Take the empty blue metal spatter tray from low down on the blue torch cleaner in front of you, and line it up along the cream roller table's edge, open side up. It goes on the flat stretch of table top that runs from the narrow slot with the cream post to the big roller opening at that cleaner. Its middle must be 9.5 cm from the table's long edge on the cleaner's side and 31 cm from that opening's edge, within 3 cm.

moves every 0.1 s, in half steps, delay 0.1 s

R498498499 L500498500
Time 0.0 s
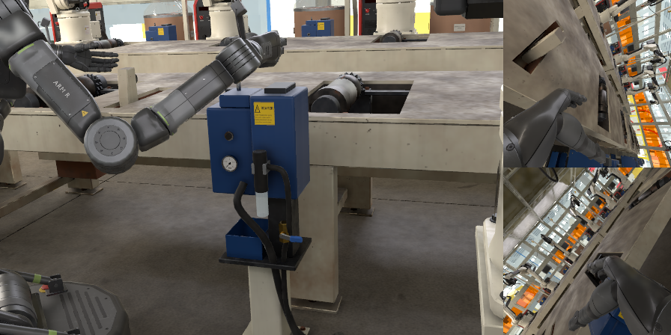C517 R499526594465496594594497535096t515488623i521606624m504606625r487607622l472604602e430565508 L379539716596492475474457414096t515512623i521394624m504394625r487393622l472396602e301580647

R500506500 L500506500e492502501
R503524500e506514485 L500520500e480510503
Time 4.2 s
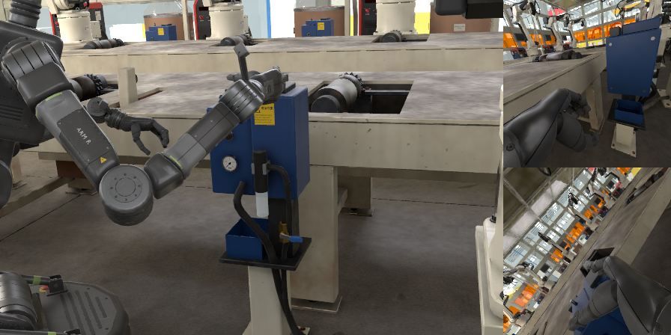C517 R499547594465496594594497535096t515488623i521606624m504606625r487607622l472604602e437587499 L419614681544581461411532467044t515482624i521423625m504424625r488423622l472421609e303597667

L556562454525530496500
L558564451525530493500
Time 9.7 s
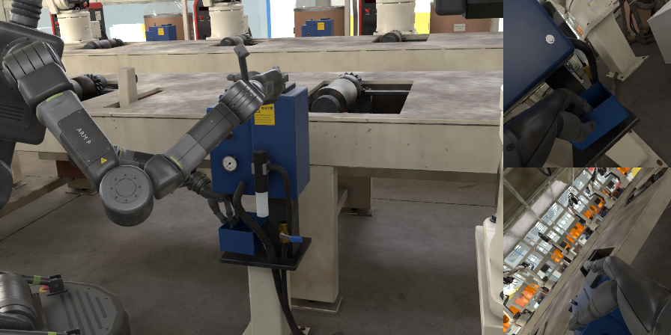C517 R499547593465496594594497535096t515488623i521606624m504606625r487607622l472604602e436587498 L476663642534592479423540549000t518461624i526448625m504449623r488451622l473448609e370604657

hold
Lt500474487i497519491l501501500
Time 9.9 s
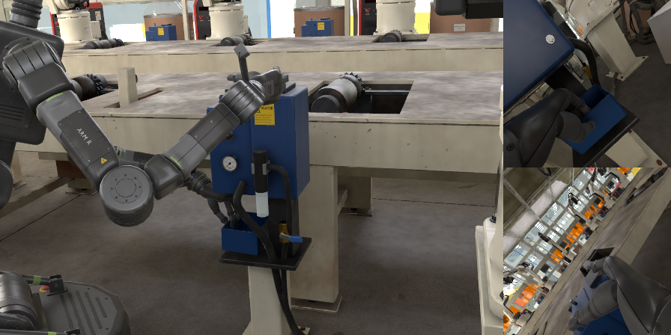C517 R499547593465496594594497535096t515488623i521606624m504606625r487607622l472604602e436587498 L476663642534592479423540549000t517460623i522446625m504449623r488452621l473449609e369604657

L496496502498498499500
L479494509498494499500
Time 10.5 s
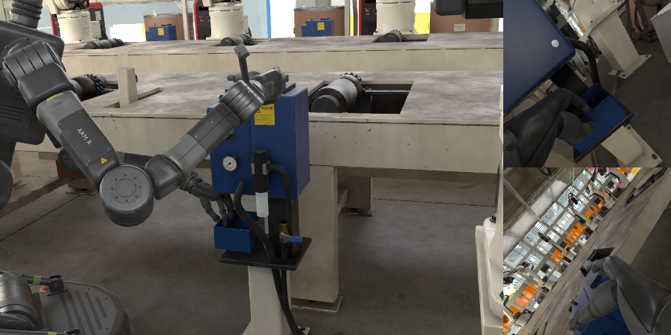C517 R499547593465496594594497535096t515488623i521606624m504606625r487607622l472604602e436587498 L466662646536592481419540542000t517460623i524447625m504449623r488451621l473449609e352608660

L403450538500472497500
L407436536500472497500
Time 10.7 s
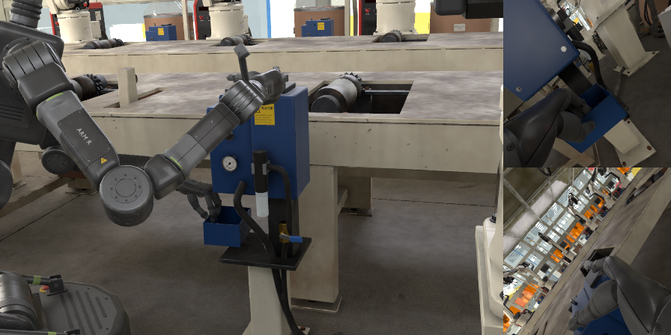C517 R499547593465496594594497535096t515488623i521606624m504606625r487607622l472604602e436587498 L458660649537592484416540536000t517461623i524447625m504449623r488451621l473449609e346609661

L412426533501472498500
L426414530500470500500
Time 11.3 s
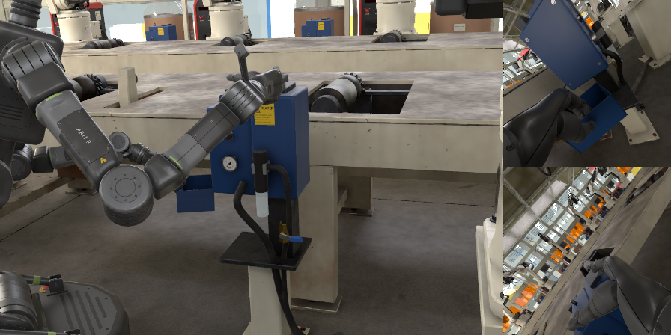C517 R499547593465496594594497535096t515488623i521606624m504606625r487607622l472604602e436587498 L435636659540592497409540508000t517461623i524447625m504449623r488451621l474449609e318609649

L492380514501468498500e519506494
L502378514502468497500e539508518
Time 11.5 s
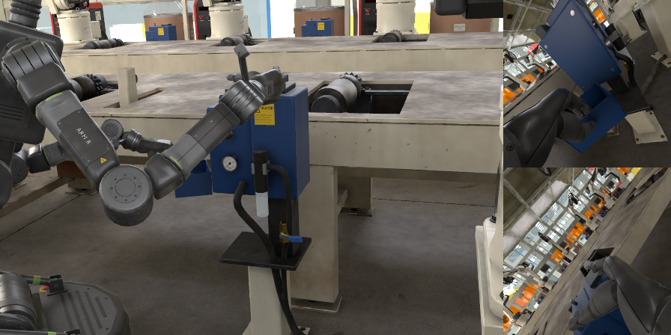C517 R499547593465496594594497535096t515488623i521606624m504606625r487607622l472604602e437587499 L433625662540592501408540498000t517461623i524447625m504449623r488451621l474449609e318610644

L509378511502468497500i495519490r500504498l502501499e560510526
L512378514502468497500e584508531
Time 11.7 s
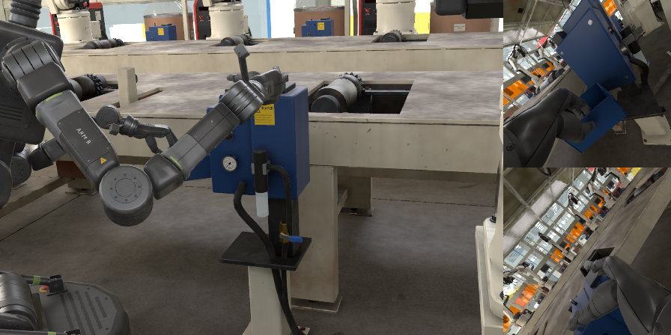C517 R499547594465496594594497535096t515488623i521606624m504606625r487607622l472604602e437587499 L433613663540591507409540488000t517461623i524447625m504449623r488451621l474449609e321610646

L514382518502468497500e600502543
L516384526502466497500r501502499l501500500e614492558
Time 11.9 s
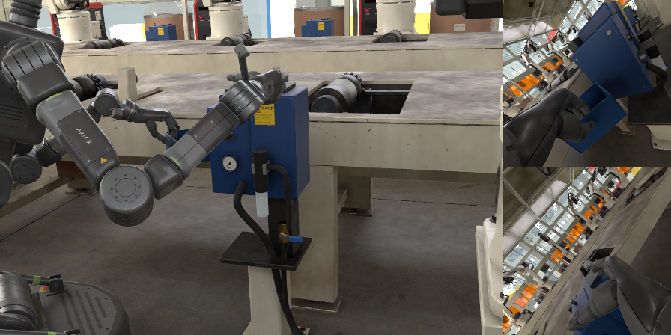C517 R499547594465496594594497535096t515488623i521606624m504606625r487607622l472604602e437587499 L434598665539591513412541476000t517461623i523447625m504449623r487452621l475449608e335611651

L516388536502464497500e624480560
L515394551500464497500t499474488i497519491l499500500e624470553
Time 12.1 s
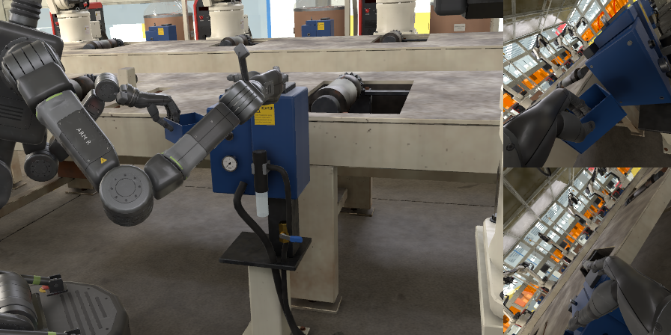C517 R499547593465496594594497535096t515488623i521606624m504606625r487607622l472604602e436587498 L436587668538591518416542465000t517461623i523447625m504449623r488452621l475449609e347610657

L515406565500462497500r501504498e614462551
L513420584500462497500e594458548
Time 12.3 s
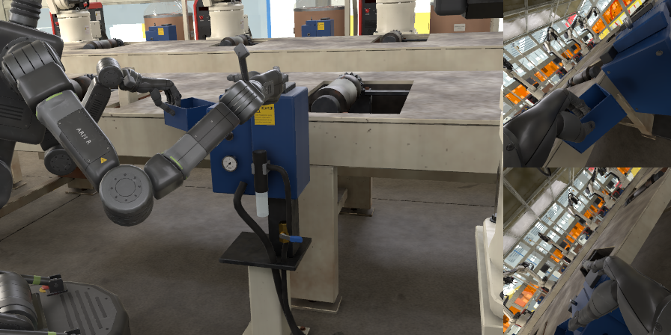C517 R499547593465496594594497535096t515488623i521606624m504606625r487607622l472604602e436587499 L438577674536591523422542455000t516461623i521446625m504449623r488451621l474448609e359606662

L511438597501462498500e572460544
L511460607501462498500
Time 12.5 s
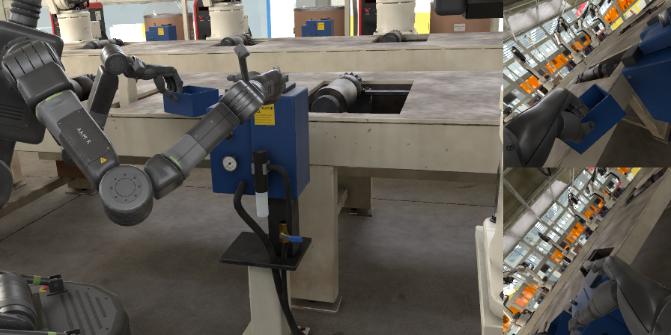C517 R499547593465496594594497535096t515488623i521606624m504606625r487607622l472604602e436587498 L439571680534590526427543447000t515460623i520446625m504449623r488451621l474448609e363604665

L512480613500464497500
L512498613500468497500
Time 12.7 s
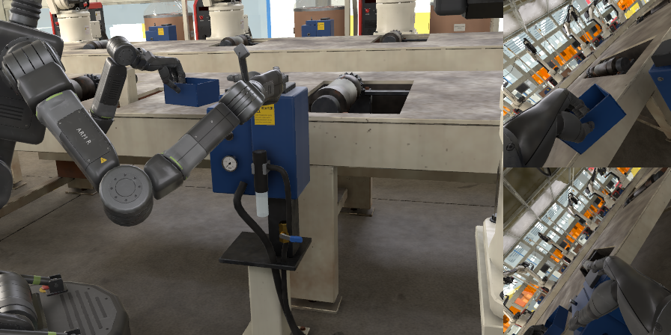C517 R499547594465496594594497535096t515488623i521606624m504606625r487607622l472604602e436587498 L440567691530591530435542437000t515460623i520446625m504449623r488451621l474448609e369600669

L512514610501472498500
L509532596501476498500
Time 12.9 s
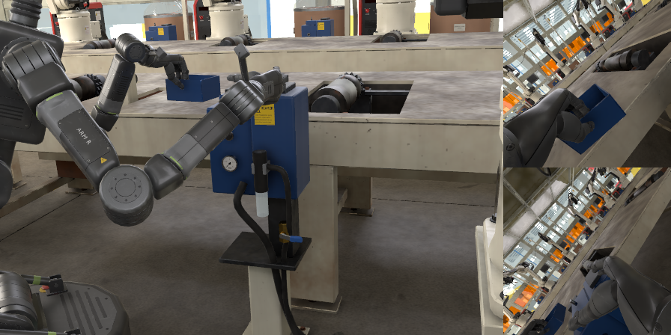C517 R499547594465496594594497535096t515488623i521606624m504606625r487607622l472604602e436587498 L442567703527591532443542430000t515460623i520446625m504449623r488452621l474448609e371598671

L506542576501482498500
L504542550501488498500t500475488i499518491l499500500
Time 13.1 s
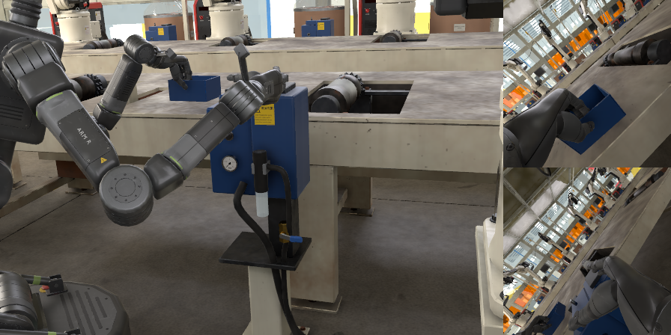C517 R499547594465496594594497535096t515488623i521606624m504606625r487607622l472604602e436587498 L443570713524591534449542425000t515460623i520446625m504449623r488452621l474449609e370597673

L501536526
L500528510503498500500
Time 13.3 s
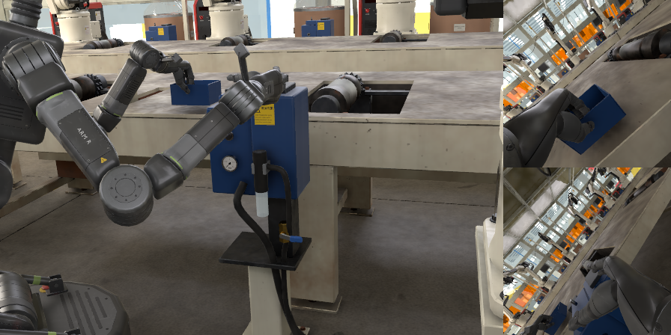C517 R499547594465496594594497535096t515488623i521606624m504606625r487607622l472604602e436587498 L444574719522591535453541422000t515460623i521446625m504449623r488452621l473449609e368598673

L499526502i496520490m500506497
L500518500
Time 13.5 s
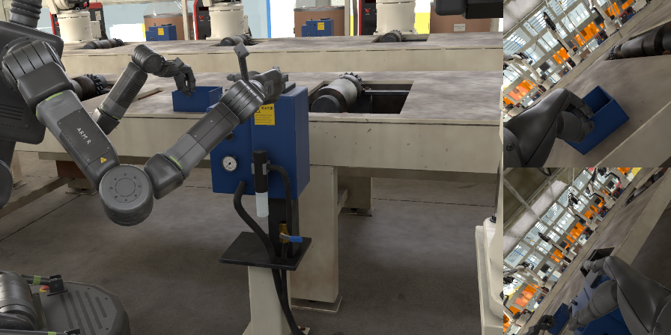C517 R499547593465496594594497535096t515488623i521606624m504606625r487607622l472604602e436587498 L444578721522591536454542422000t515460623i524446625m504448624r488450622l473448609e366599672

L500510500
hold
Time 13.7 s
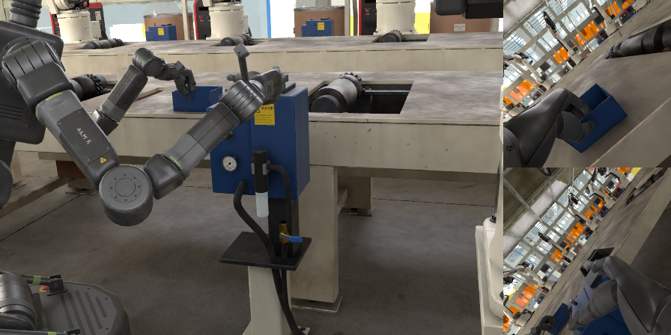C517 R499547593465496594594497535096t515488623i521606624m504606625r487607622l472604602e436587498 L444579721522591536454542422000t515460623i522446625m504448624r488450622l472448609e366600671

Lt501476489i497519490m501507496r501506497l502502499
hold
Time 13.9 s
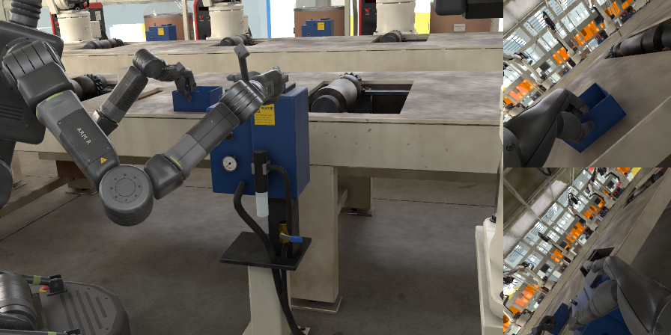C517 R499547594465496594594497535096t515488623i521606624m504606625r487607622l472604602e436587498 L444580721522591536454542422000t515460623i522446625m504448624r488450622l472448609e365600671

hold
hold
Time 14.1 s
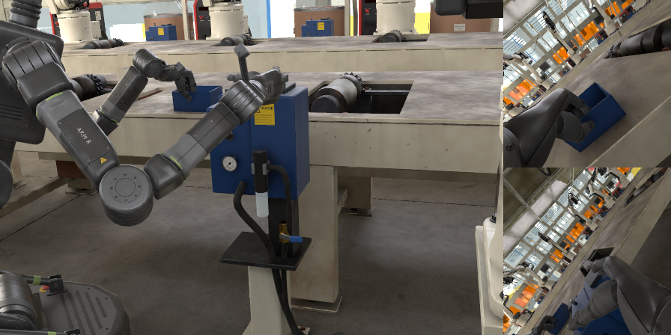C517 R499547594465496594594497535096t515488623i521606624m504606625r487607622l472604602e436587498 L444580721522591536454542422000t516460623i524446625m505448624r488451622l473448608e365600671

L497498500500500500500t500488495i497511495m500503498r500503499l501500500
L497496500499500502500t499500500i499500500m499500500r500499500l499500500
L497496500500500500500t500501500i500499500m500499500l500499500
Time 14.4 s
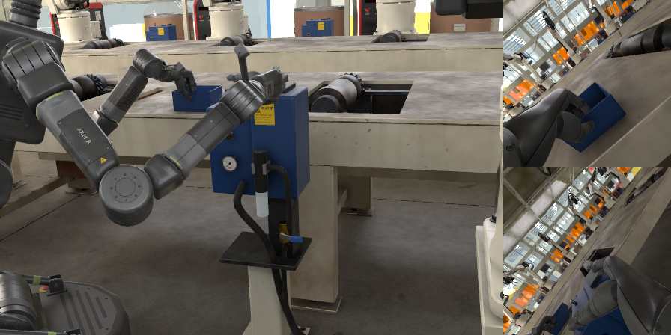C517 R499547594465496594594497535096t515488623i521606624m504606625r487607622l472604602e436587498 L444580721522591535454541422000t516460623i523446625m505448624r488451622l473448609e366600671

L498490499t500501500i501499500m500498500r500498500l500498500
L498474499t500502500i501499500m500498500r500498500l500498500
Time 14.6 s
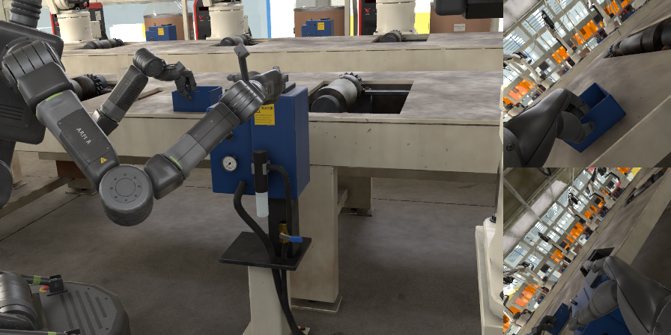C517 R499547594465496594594497535096t515488623i521606624m504606625r487607622l472604602e436587498 L444580721521591535453541422001t516462623i523444626m504447624r488450622l473447609e366600671

L497454498503500500500t500502500i500498500m500497500r500497500l500497500e519482519
L494430491t499509500i500490499m500490500r500490500l499487500
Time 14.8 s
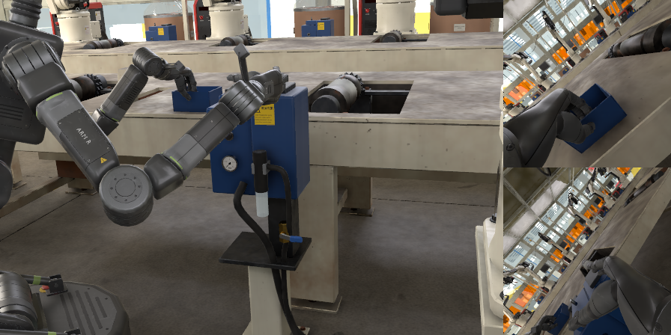C517 R499547594465496594594497535096t515488623i521606624m504606625r487607622l472604602e436587498 L444577721522591536454542422004t516463623i524443626m504446624r488448622l473446609e368598673

L491412481t499515501i499486500m500488501r500485500l500482501
L489412467t500518501i499483500m500484501r500482500l500481501
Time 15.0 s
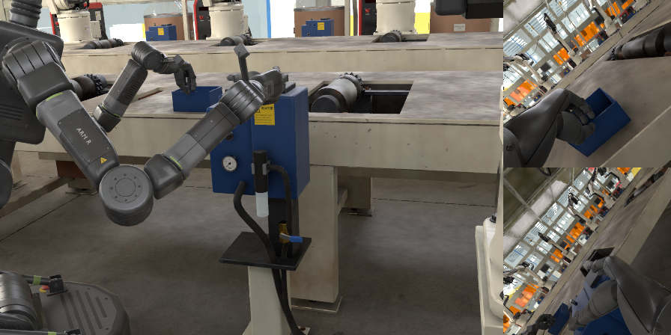C517 R499547594465496594594497535096t515488623i521606624m504606625r487607622l472604602e436587498 L443572720522591536454542422008t516465623i524441625m504443624r488445622l473442609e369597674

L486422458t500519500i498483500m500482501r500482500l499484501
L485442462t500513500i498487500m500485500l501489500
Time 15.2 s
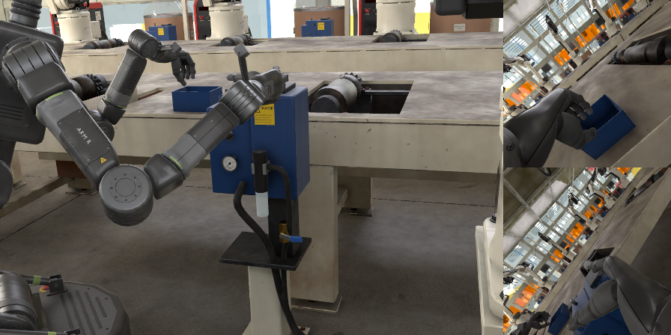C517 R499547594465496594594497535096t515488623i521606624m504606625r487607622l472604602e436587498 L442563717522591536454543422030t515477624i523430625m504433625r488434622l473428610e375593676

L487458473m500490500r500488500l501492499
L493478485m500495500l501494499
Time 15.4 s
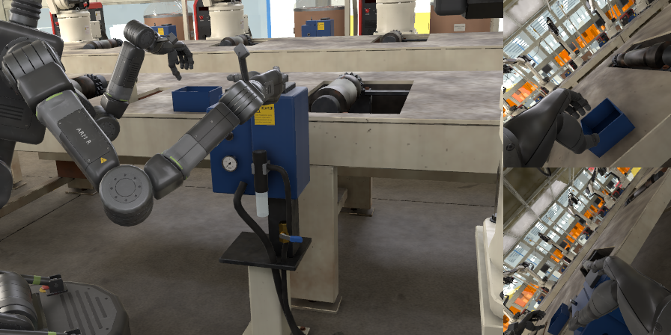C517 R499547593465496594594497535096t515488623i521606624m504606625r487607622l472604602e436587498 L441556713522591537454543422051t515487624i522420625m504421625r488424622l472420610e379590676

hold
hold
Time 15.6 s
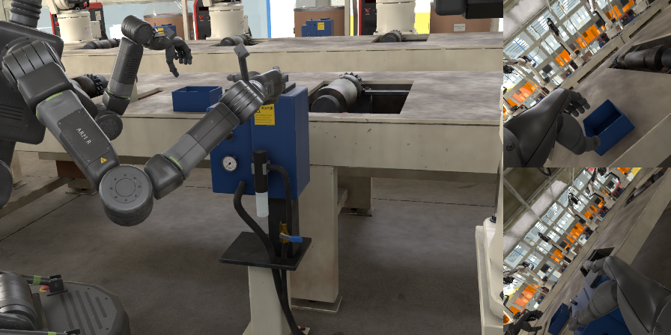C517 R499547593465496594594497535096t515488623i521606624m504606625r487607622l472604602e436587498 L440554711522591537454543422057t515489624i521417625m504418625r488418622l473416609e381589677

hold
L497496500
L497496500501500498500
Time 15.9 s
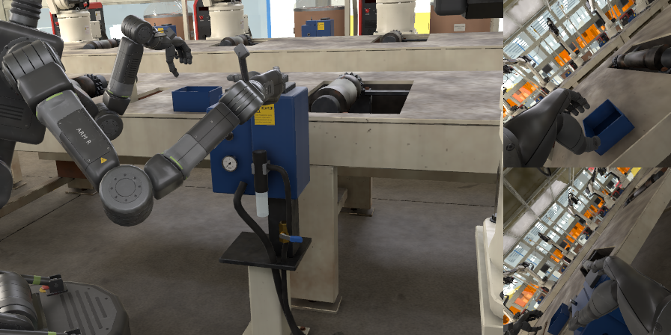C517 R499547594465496594594497535096t515488623i521606624m504606625r487607622l472604602e436587498 L440554711522591536454542422058t515490624i521417625m504417625r488416622l473414609e381589677

hold
hold
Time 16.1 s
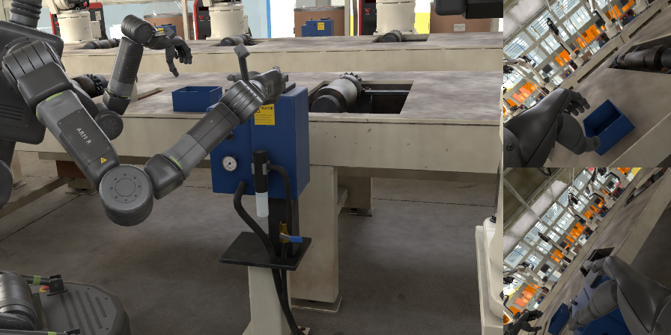C517 R499547593465496594594497535096t515488623i521606624m504606625r487607622l472604602e436587498 L440554711522590537454543422058t515490624i521417625m504417625r488416622l473414609e381589677

hold
hold
